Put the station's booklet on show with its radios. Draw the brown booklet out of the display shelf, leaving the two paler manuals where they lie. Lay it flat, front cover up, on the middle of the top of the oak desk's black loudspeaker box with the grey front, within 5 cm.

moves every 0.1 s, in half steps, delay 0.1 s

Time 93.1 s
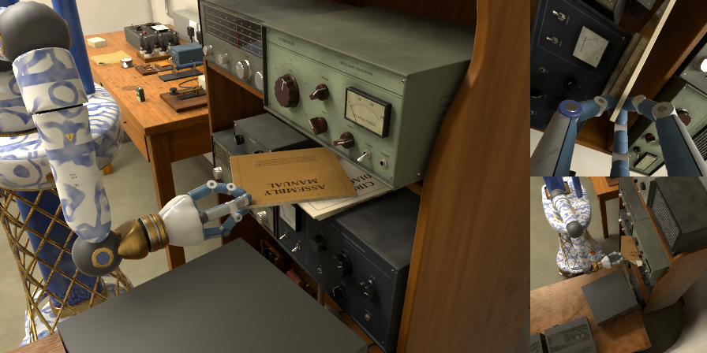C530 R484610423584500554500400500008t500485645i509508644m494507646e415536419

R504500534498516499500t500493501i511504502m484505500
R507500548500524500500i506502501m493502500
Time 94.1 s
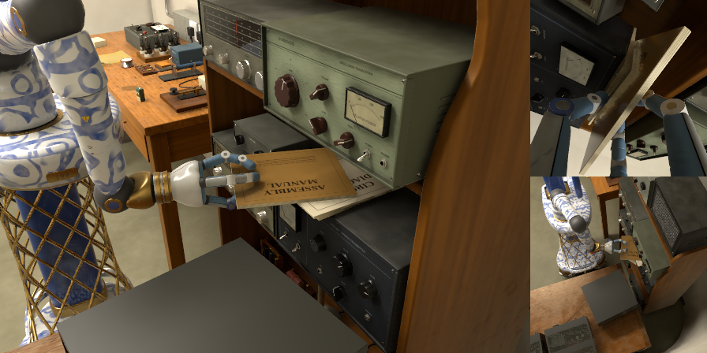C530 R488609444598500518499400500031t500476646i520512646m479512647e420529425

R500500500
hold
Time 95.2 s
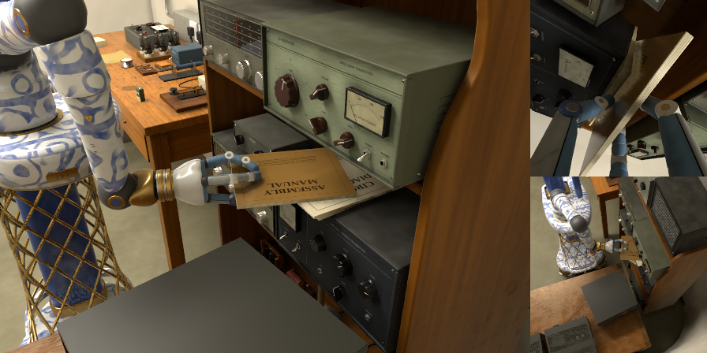C530 R489609444599500516500400500014t500486646i514509646m487508647e420529425

R500500500500498500500t500499500i496498500m505496499
Rt500499500i501500500m506496499
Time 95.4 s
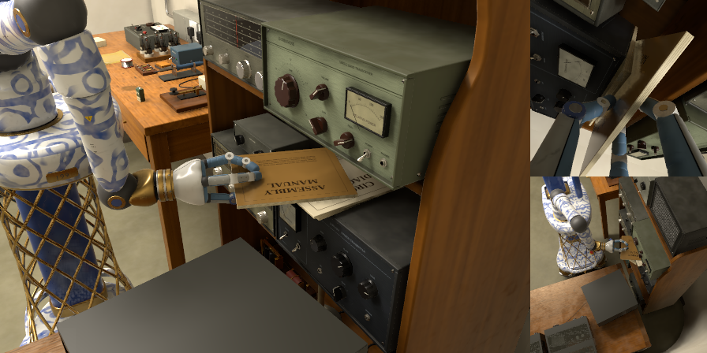C530 R489609444599500516500400500011t500488647i513508647m489508648e420529425

Rm506495499
Rm506495499
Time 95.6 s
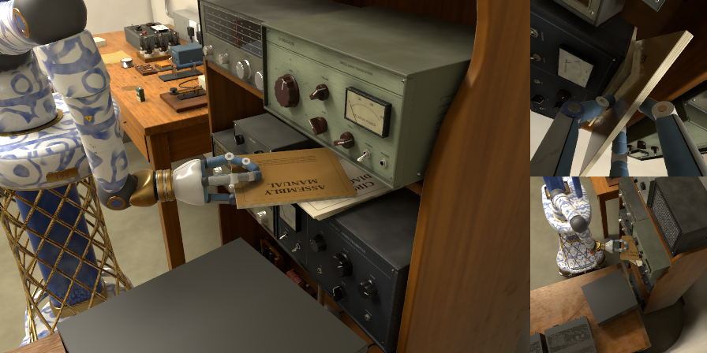C530 R489609444599500517500400500011t500486647i513508647m491507648e420529425

Rt500507497i492495496m509493494
Rt500519489i477486485m523484481
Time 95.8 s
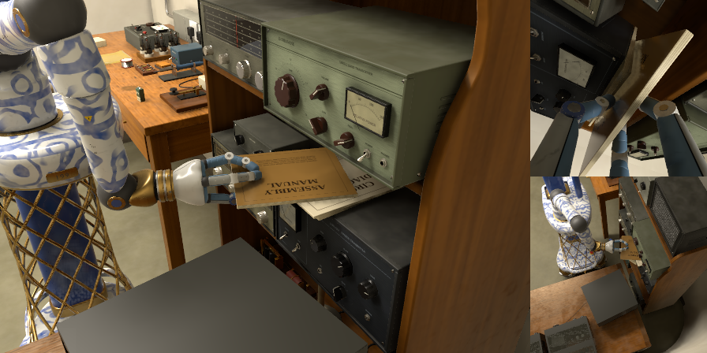C530 R489609444599500517500400500011t500486647i513508647m492507649e420529425

Rt500529481i466480472m533478467
Rt500530478i469480471m532477465
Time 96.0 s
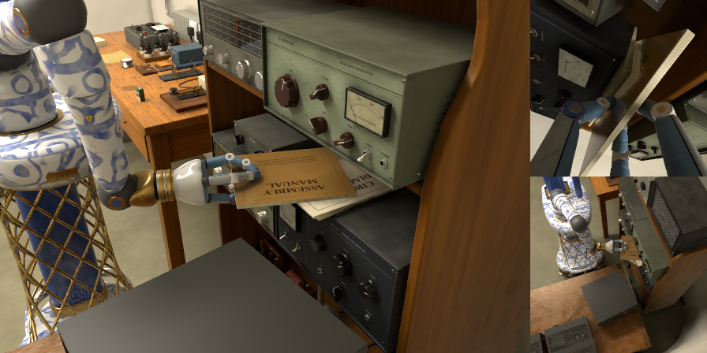C530 R489609444599500517500400500003t500489646i507506644m496506646e420529425

Ri471480472
Ri470480471m531477467
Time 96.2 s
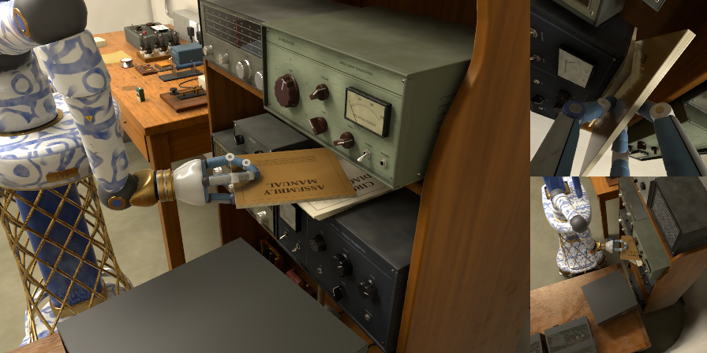C530 R489609445599500517500400500002t500490645i506506644m496506645e420529425

Rt500529480
R497494498
R495488497499500497500
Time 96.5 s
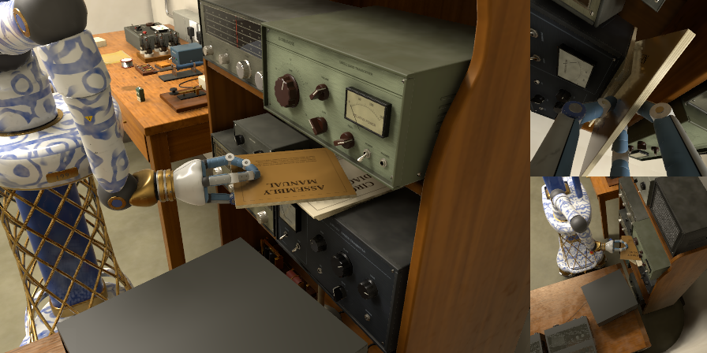C530 R489609445599500517500400500001t500490645i506506644m496506645e420529425

R490476494500502493500
R487468494501502491500
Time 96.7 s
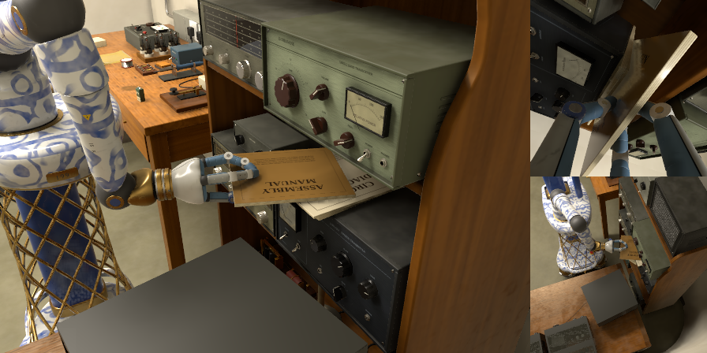C530 R488608444599499517499400500001t500490645i506506644m496506645e420528425

R485462493502502489500
R487464491500504488500
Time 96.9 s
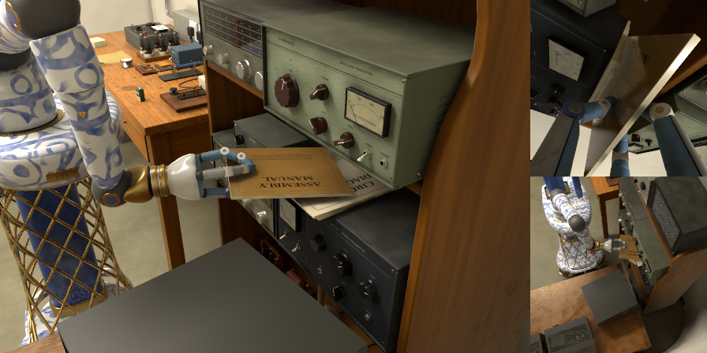C530 R487604443599496516496400499001t500490645i506506644m497506645e418527424

R488472492501504491500t500529479m532478465
R492482497500502493500
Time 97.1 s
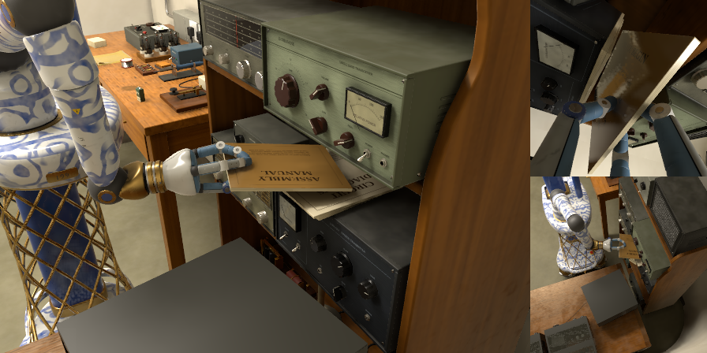C530 R485601442599492514492400499001t500490645i506506644m497506645e417525424

R497490498500500496500
hold
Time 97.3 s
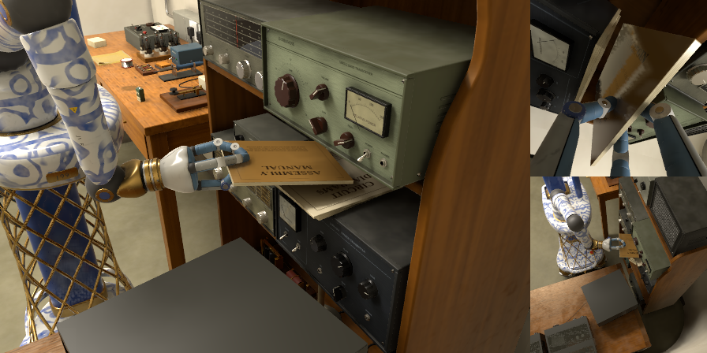C530 R484599442599490514490400499001t500490645i506506644m497507645e416525423

hold
hold
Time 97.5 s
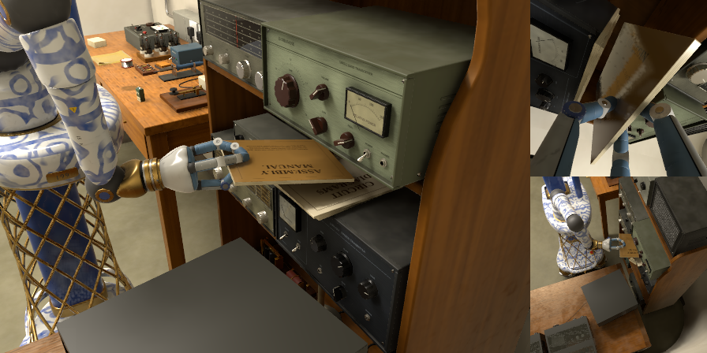C530 R484599442599490514490400499002t500490645i506506644m497507645e416525423

R501496491501504498500
R501492477501508498500
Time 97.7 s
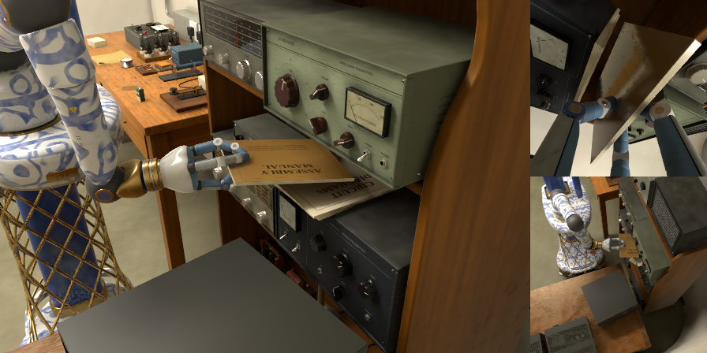C530 R484599442599490514490400499002t500490645i506506644m497507645e416525423

R500488455501514498500
R500484438500520500500
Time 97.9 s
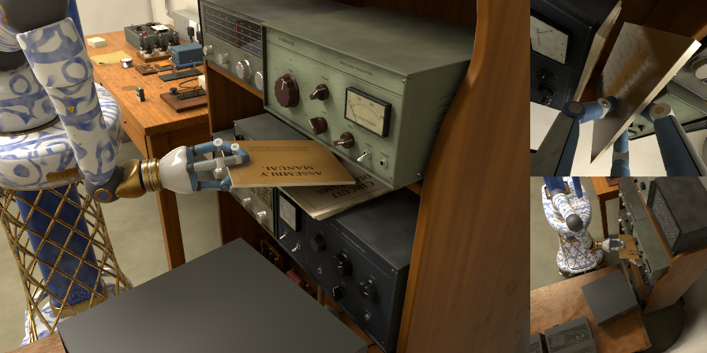C530 R485598438599490510490401499002t500490645i506506644m497507645e415524423

R499484428500528500500
R494486425500534500500
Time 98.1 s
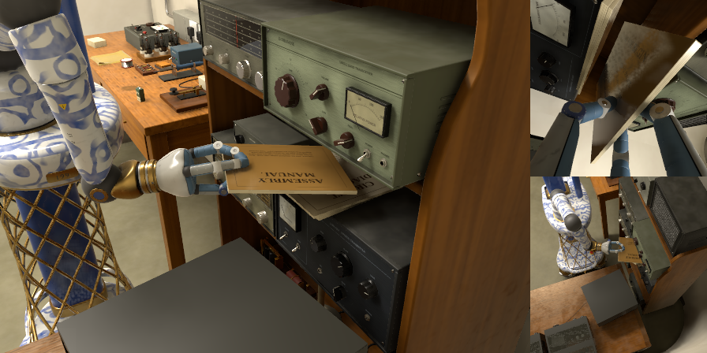C530 R485596431600490502490400500002t500490645i506506644m497507645e413523422

R488494430501536503500t500528480e489488498
R481498438502538504500
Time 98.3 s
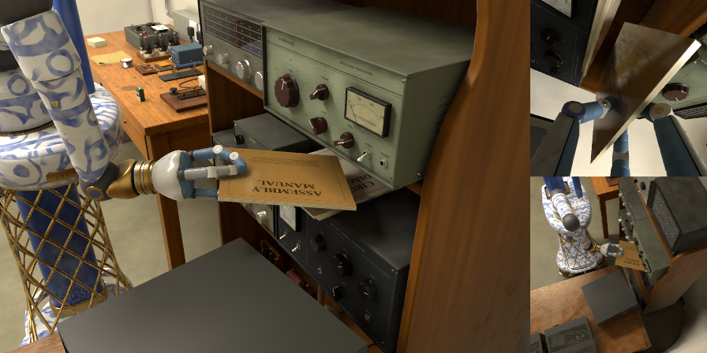C530 R484595422599491489491400501002t500490645i506506644m497507645e411521421

R474502445502538504500
R468504446502538504500
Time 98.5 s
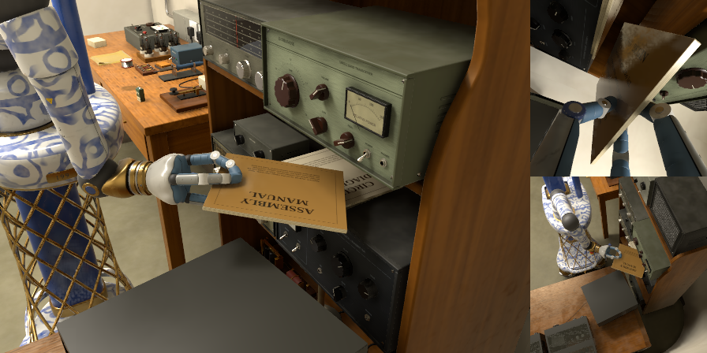C530 R482595416597493476493400501002t500490645i506506644m497507645e410520421

R462504447502538504500
R460502451502538504500
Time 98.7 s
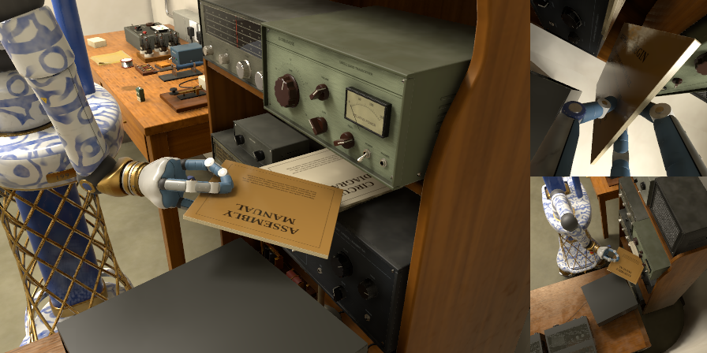C530 R478596409593495463495400501002t500490645i506506644m497507645e409520420

R452502453502540504500
R448500455501540503500
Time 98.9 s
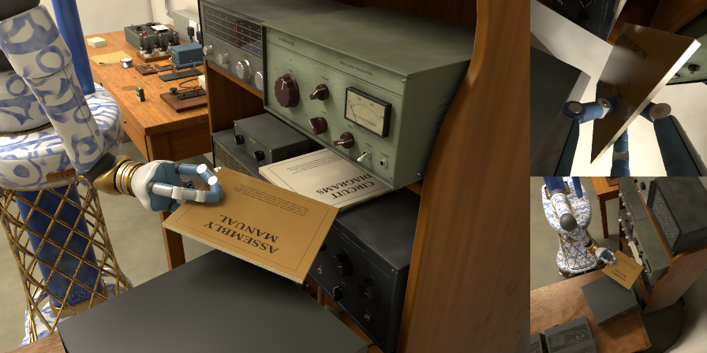C530 R474596404587497450497400501002t500490645i506506644m497507645e408520420

R443498459502538501500
R440498464502538501500
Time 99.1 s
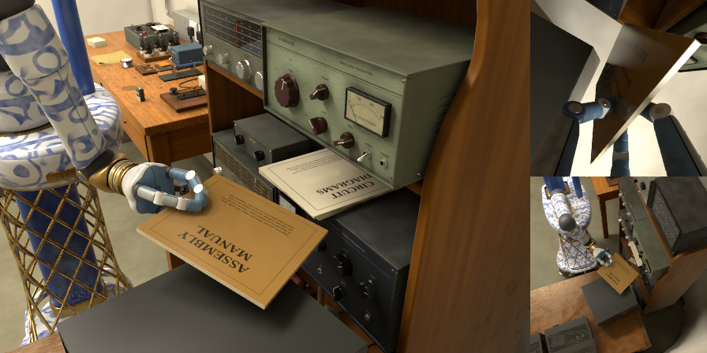C530 R468596398579498438498400501002t500490645i506506644m497507645e406519419

R436498466502538501500
R437500472502536501500
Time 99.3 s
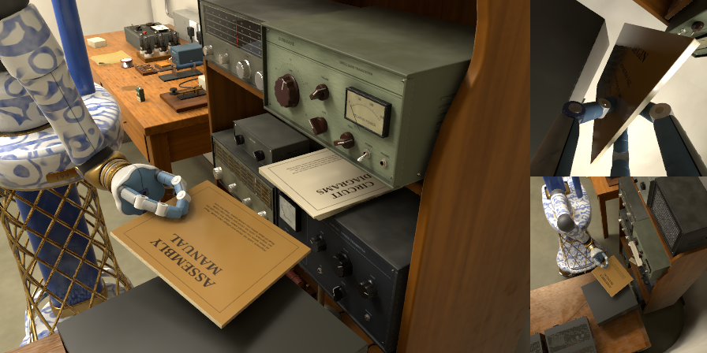C530 R461596394569499428499400500002t500490645i506506644m497507645e405519418

R446504477500530500500
R457510482500524500500
